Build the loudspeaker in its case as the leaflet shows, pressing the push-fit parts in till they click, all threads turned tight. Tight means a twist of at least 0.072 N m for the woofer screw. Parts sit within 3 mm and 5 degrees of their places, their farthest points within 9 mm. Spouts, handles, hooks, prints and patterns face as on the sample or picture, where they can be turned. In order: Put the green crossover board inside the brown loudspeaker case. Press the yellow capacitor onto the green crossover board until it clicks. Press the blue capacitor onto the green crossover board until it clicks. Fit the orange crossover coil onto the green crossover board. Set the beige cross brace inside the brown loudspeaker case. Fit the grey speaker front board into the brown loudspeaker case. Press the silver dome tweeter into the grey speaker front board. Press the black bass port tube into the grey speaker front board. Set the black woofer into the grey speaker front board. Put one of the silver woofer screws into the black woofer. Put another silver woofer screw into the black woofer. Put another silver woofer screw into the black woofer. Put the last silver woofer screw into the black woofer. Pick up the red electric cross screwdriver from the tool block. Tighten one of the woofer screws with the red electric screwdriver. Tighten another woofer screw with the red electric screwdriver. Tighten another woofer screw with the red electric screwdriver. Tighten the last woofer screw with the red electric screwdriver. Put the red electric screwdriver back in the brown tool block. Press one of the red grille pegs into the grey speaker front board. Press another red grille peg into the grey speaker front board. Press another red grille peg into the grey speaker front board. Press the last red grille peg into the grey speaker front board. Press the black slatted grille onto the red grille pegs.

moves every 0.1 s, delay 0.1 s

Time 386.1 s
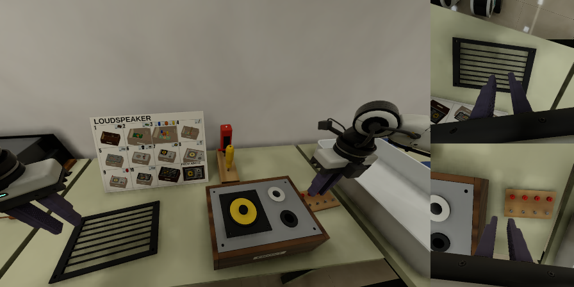C539 R582603313500600500599500513020e634537260 L413590284500600500414500449024e367525224

R511526503
R505524502
R501518501
R499512500
R499505500
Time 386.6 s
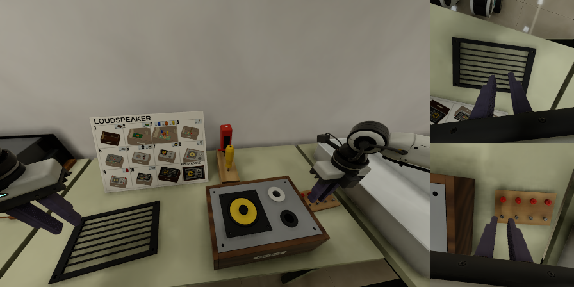C539 R587615314500600500599500513020e635538257 L413590284500600500414500449024e367525224

R500502500
hold
hold
R500504499
R501510499
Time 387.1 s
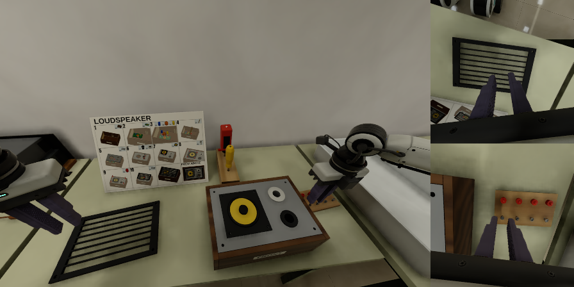C539 R587616315500600500599500513020e635538257 L413590284500600500414500449024e367525225

R501516500
R500519500
R500515500
R500509500
R500505500
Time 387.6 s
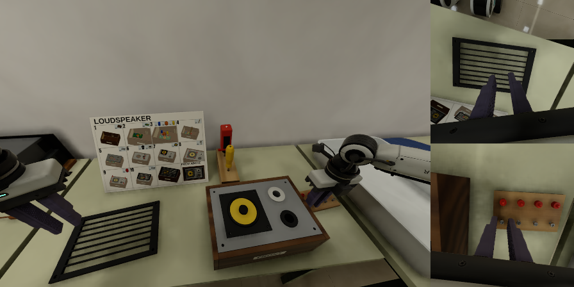C539 R587624314500600500599500513020e634540258 L413590284500600500414500449024e367525224

hold
R500500500500501500500
R500499500500501500480
hold
hold
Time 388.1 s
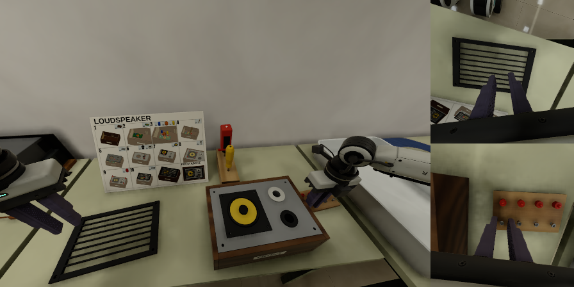C539 R587625314500600500599500513020e634540259 L413590284500600500414500449024e367525225

hold
hold
hold
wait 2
R500495500
R500488500
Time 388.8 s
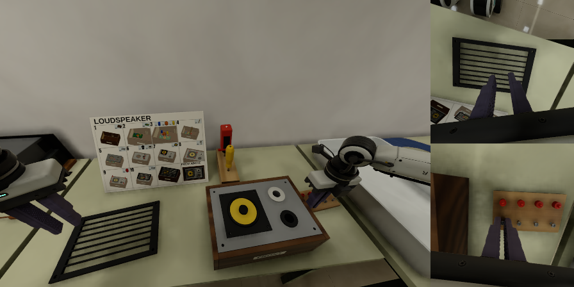C539 R587625314500600500599500512008e634540258 L413590284500600500414500449024e367525225

R499477500
R499468500
R495461498
R489458495
R481461492
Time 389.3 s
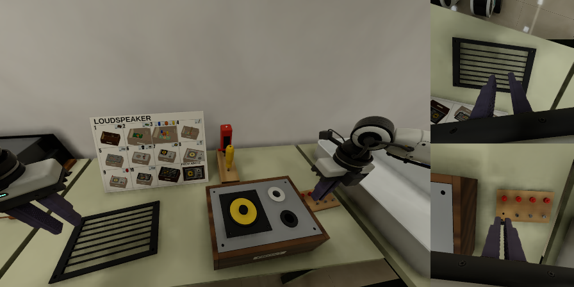C539 R585609314500600501599500512008e635538257 L413590284500600500414500449024e367525225

R472466489499499500500
R463473486e491496524 Le500500499
R456479483
R453481481
R452483480499499500500
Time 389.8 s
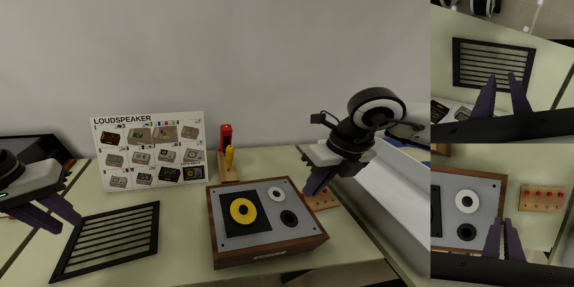C539 R567593306501600501599499513008e631536266 L413590284500600500414500449024e367525225

R451485481
R451490481
R451495481
R450499480e459492540
R449502480
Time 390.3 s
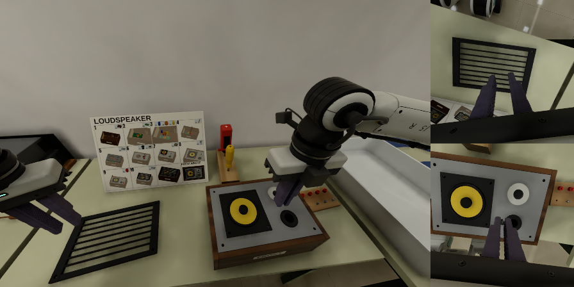C539 R540587296501600500599499514008e616534289 L413590284500600500414500449024e367525225

R450505480500499501500
R452509481
R457511483
R466511487
R475511491
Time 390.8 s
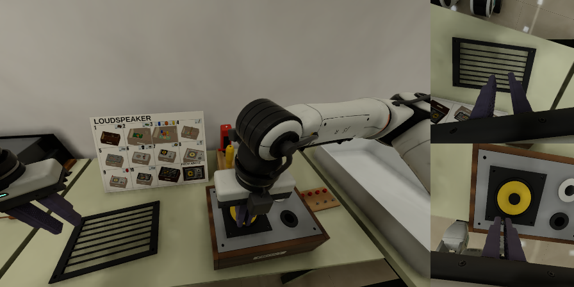C539 R515591285501600500599499515008e588532307 L413590284500600500414500449024e367525225

R486510494
R493508497
R498505499
hold
hold
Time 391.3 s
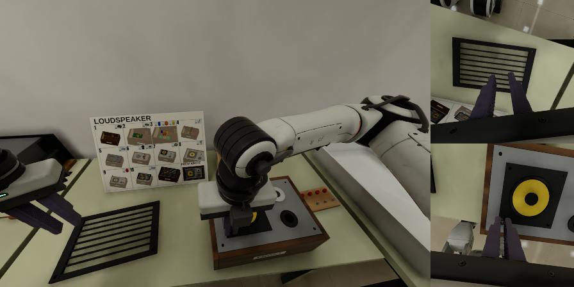C539 R509595283500600500599500515008e579534310 L413590284500600500414500449024e367525225

hold
R500501500500500498500
R500504500501499497500
R500506501501499497500
R501507501
R501508500
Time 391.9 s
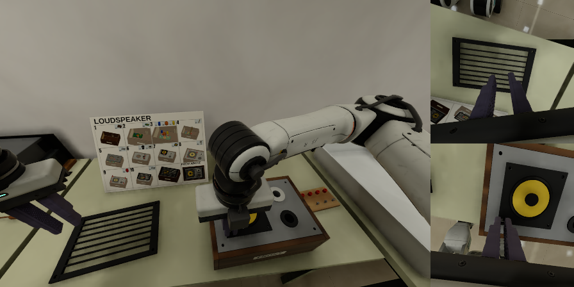C539 R510597283504600501599496516008e577534310 L413590284500600500414500449024e367525225

R500508499
R500511500
R500513500499500499500
hold
hold
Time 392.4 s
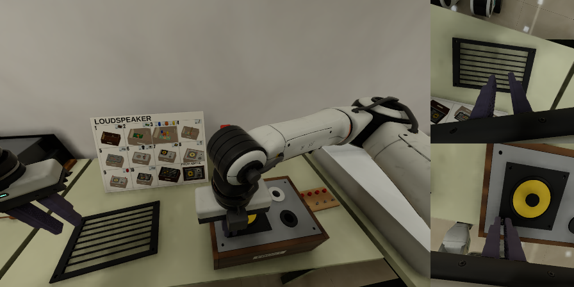C539 R509598284504600501599496516008e576535311 L413590284500600500414500449024e367525225

hold
R501506501
R501502501
R501498501
R501495501
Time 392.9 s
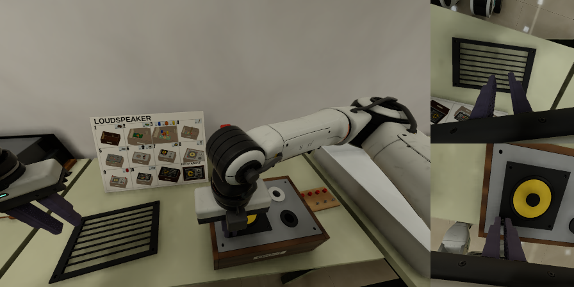C539 R509598283504600501599496516008e576535310 L413590284500600500414500449024e367525225

R500495500
hold
R500499500
hold
hold
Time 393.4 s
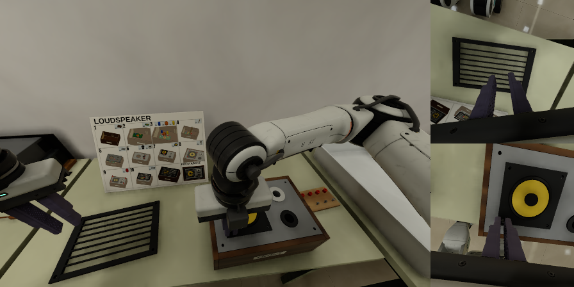C539 R510597283504600501599495516008e576534310 L413590284500600500414500449024e367525224

R500500500497500502500
R500501500494500503500
R500503501494500504500
R499504500495500503500
R499506500
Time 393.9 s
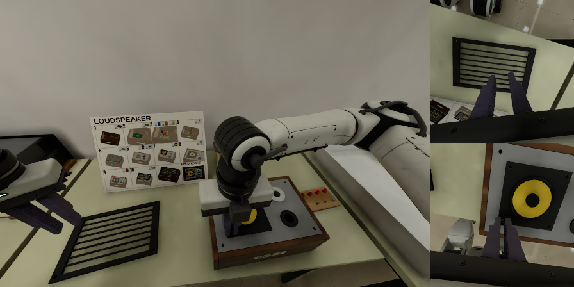C539 R510597284500600494599501516008e581537309 L413590284500600500414500449024e367525224

R500508500
R500508500
R500510500
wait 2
R501506500
R501502500
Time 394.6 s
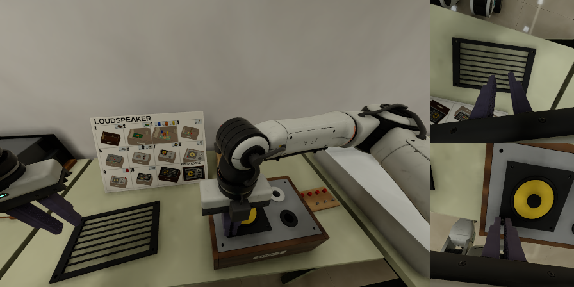C539 R509598284499600492599502516008e582538309 L413590284500600500414500449024e367525225

R501498500
R501495500
R500495499
hold
hold
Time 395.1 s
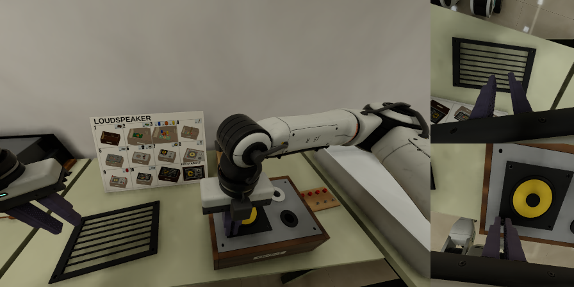C539 R510597283500600492599502516008e582537309 L413590284500600500414500449024e367525225

hold
R500500501
R499500502499500500500
R499502502
R500504501
R500507500
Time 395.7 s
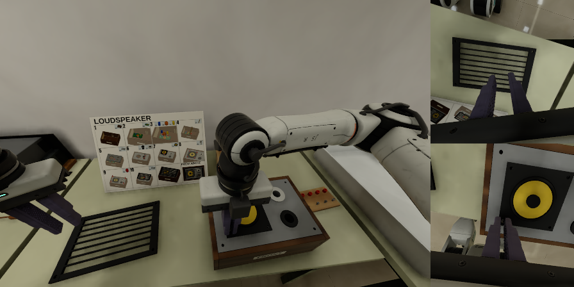C539 R509597284500600491599502516008e582538309 L413590284500600500414500449024e367525224

R500508499
R500508499
R500510499
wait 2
R500506499
R500502499
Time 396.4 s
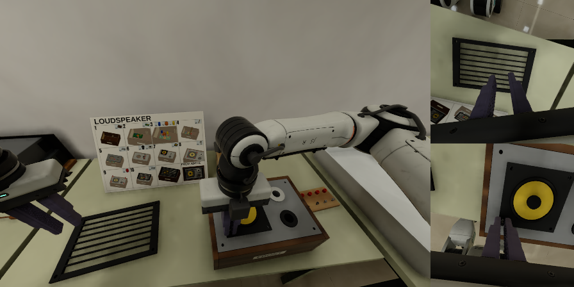C539 R509598284499600492599502516008e582539309 L413590284500600500414500449024e367525225

R500498499
R500495499
R501495500e502493500
hold
R500499500
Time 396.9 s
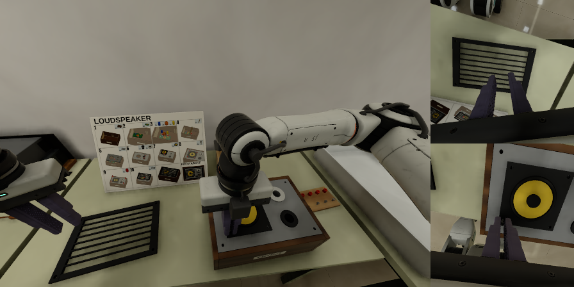C539 R509597284500600491599502516008e582537309 L413590284500600500414500449024e367525225

hold
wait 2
R500501499500501500500
R500503499
R500504499499500500500
R500506499
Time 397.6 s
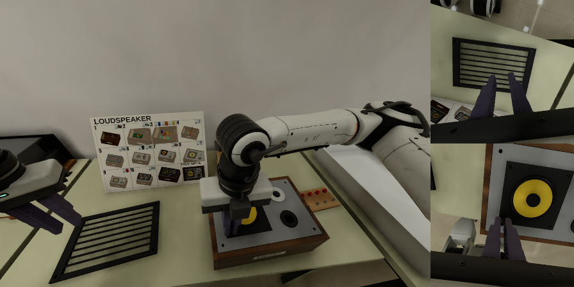C539 R509597284500600491599502515008e582537309 L413590284500600500414500449024e367525225

R500508500
R500508500
R500506500
hold
hold
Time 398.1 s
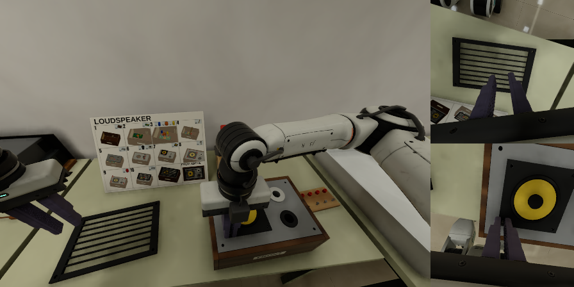C539 R509601283500600490599502515008e582539309 L413590284500600500414500449024e367525224

hold
R500500500500500500510
hold
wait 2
R500497500
R501492500
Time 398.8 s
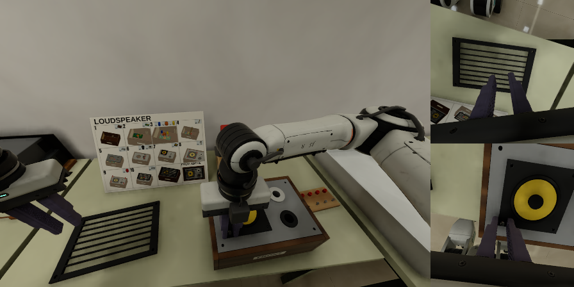C539 R509601283500600490599502515018e582539309 L413590284500600500414500449024e367525224

R504487502
R510484504501500500500
R519483507501500500503
R529483510
R538487514501501500500
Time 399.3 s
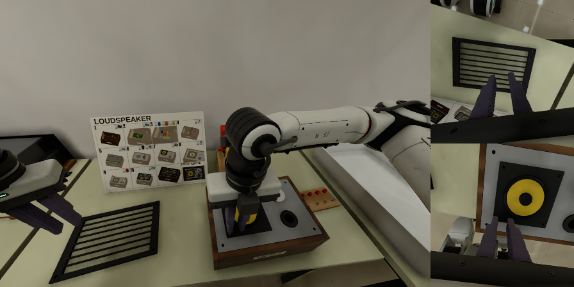C539 R514594285499600491599502515018e587535307 L413590284500600500414500449024e367525224

R546493518
R550497519501500499500
R552499519502500499500
R551501519
R551504519502500499500
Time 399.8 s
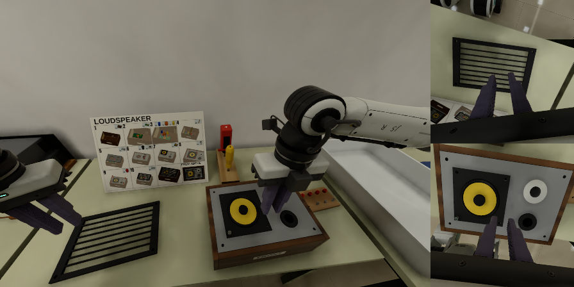C539 R538590295499600494599502514021e613535292 L413590284500600500414500449024e367525224

R550508519
R549512519502501499500
R548516518
R548518518502500499500
R547520518
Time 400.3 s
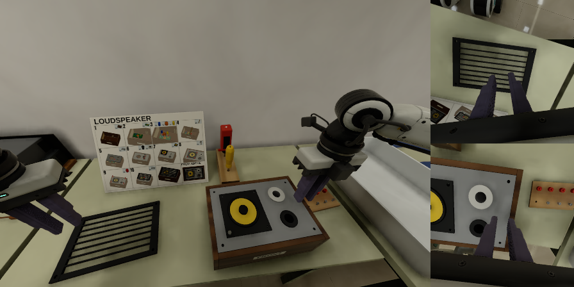C539 R566595305499600496599501513021e630537269 L413590284500600500414500449024e367525224

R547520518502500500500
R543522516502501500500
R537525514502501499500
R528526511
R519524507
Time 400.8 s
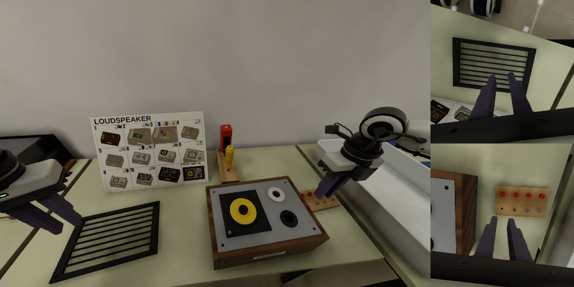C539 R589607314499600499599501513021e635537255 L413590284500600500414500449024e367525225

R511519504
R504514502
R501509501
hold
R499500500501500500500
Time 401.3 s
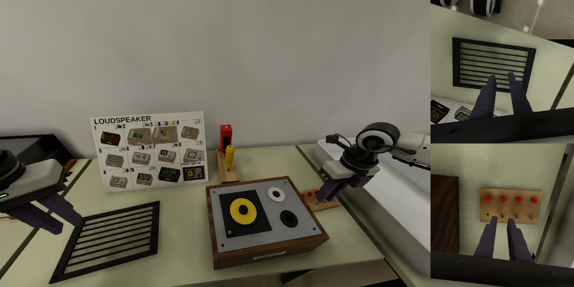C539 R595617316500600499599500513021e636537254 L413590284500600500414500449024e367525224

R499500500
hold
R500503500
R500507500
R500513500
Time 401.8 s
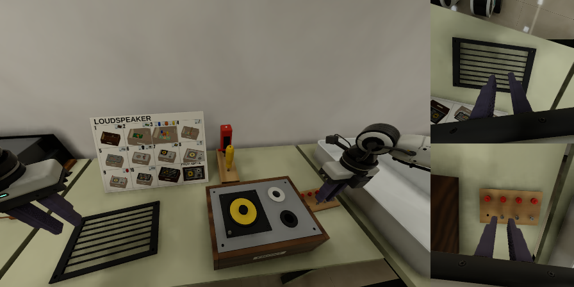C539 R595617316500600500599500513021e636537254 L413590284500600500414500449024e367525225

R499518500
R499517500
R500512501
R501506501
R500502500
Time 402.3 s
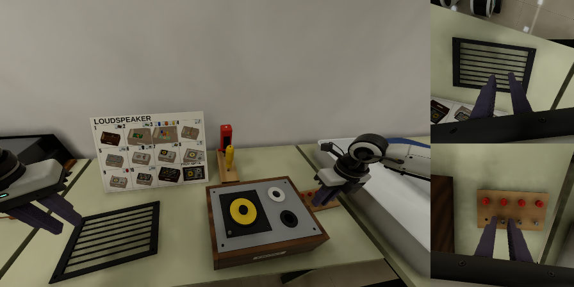C539 R595625316500600500599500513021e635539256 L413590284500600500414500449024e367525224

hold
R500500499500499500479
hold
R500500500500500500500
hold
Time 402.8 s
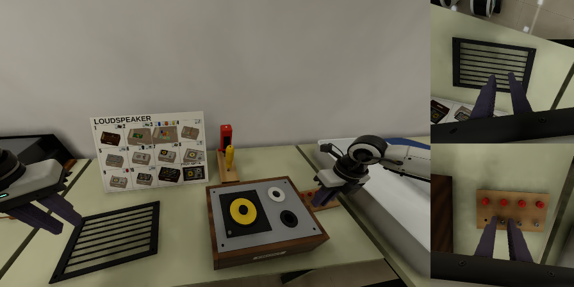C539 R595625316500600500599500513008e635539255 L413590284500600500414500449024e367525224

hold
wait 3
R500495500
R500488500
R499479500
R497472500
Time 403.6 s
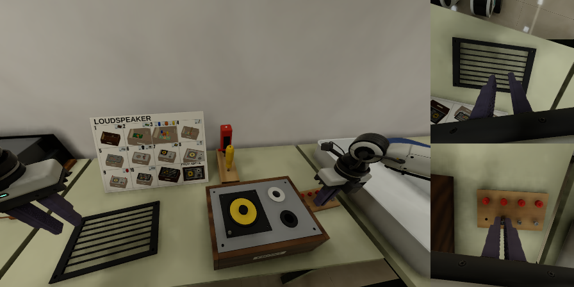C539 R595623316500600500599500513008e635538255 L413590284500600500414500449024e367525224

R490466499
R482463499
R472466498
R464471497
R457475497e490499529 Le500500499
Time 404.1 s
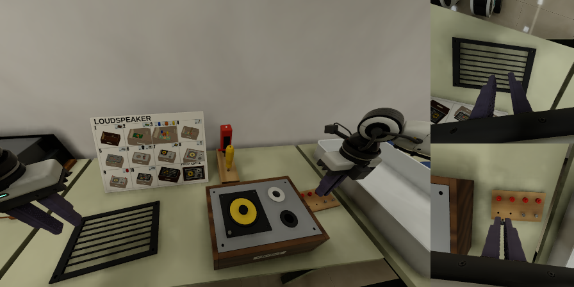C539 R587605316500600500599500513008e635537257 L413590284500600500414500449024e367525225

R453477496499499500500
R452478497
R452480496
R451481496
R450484496
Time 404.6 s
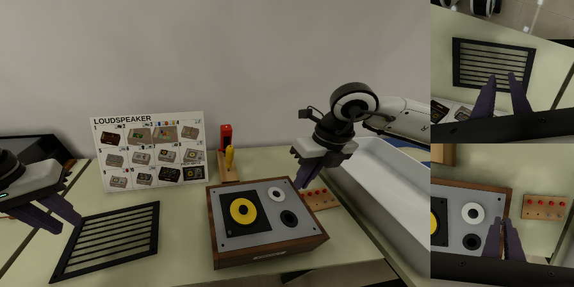C539 R562592313501600500599499514008e626537276 L413590284500600500414500449024e367525224

R449488496500499501500
R449492496
R448496496e459494534
R447498496e457493531
R448499497e455493527
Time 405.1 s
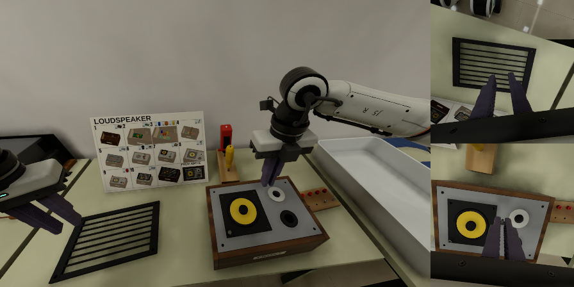C539 R535587311500600500599500515008e607534297 L413590284500600500414500449024e367525225

R450502496e454497523
R456506497500499501500
R465512497
R476515498
R485516499
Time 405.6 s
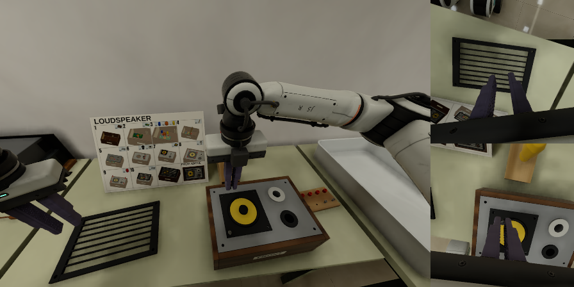C539 R510589309500600499599500516008e584533308 L413590284500600500414500449024e367525225

R492514500
R497510500
R500505500
R501502500
hold
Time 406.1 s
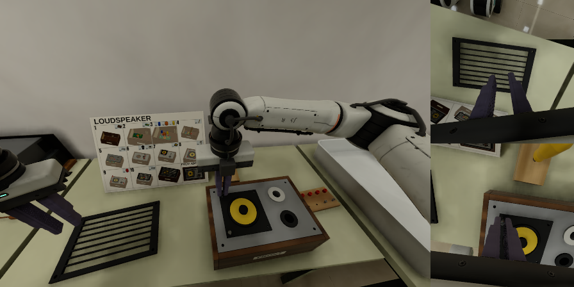C539 R505595309500600500599500516008e580536309 L413590284500600500414500449024e367525224

hold
R500502500
R500504500500500501500
R501506500500500502500
R501507500500500502500
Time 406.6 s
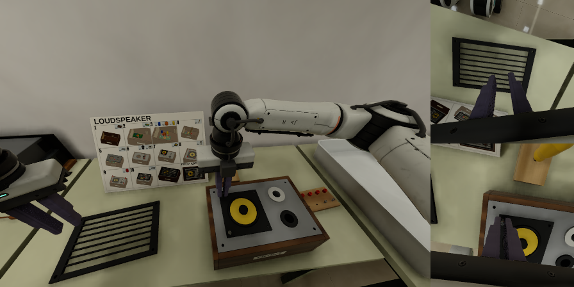C539 R505597309499600500599501516008e581537309 L413590284500600500414500449024e367525224

R500508500
R500509500
R500507500
R500505500
R500503500
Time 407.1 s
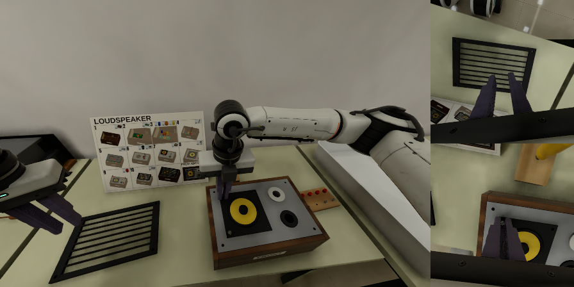C539 R506601309497600500599503516008e582540309 L413590284500600500414500449024e367525224

hold
hold
R500500500
R500500500500500500510
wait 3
R500499500
R500494500
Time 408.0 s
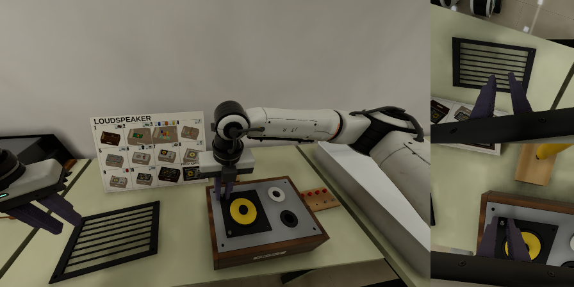C539 R506601309497600500599503516018e582540309 L413590284500600500414500449024e367525224

R502489500
R508485500
R516483501500500500503
R527484502
R537487504
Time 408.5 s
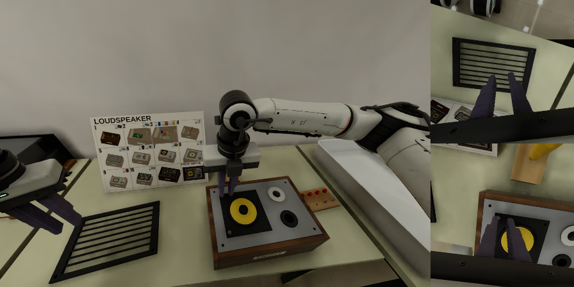C539 R509595309497600500599503516018e586537308 L413590284500600500414500449024e367525224

R546492505
R552497505500501499500
R555501504
R555501505
R555503505500500499500
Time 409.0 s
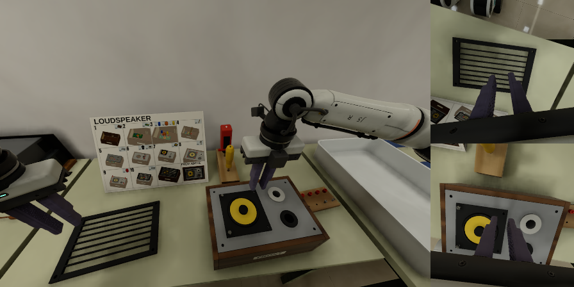C539 R534591311497600500599503515021e608537295 L413590284500600500414500449024e367525224

R554506505
R553510505500501498500
R553514505
R552518505
R551520505
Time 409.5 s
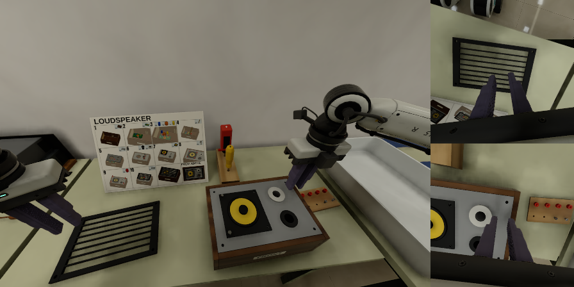C539 R564595314498600500599501514021e627538274 L413590284500600500414500449024e367525224

R551520505
R551520505
R548522505500501499500
R543523504
R534521503501500499500
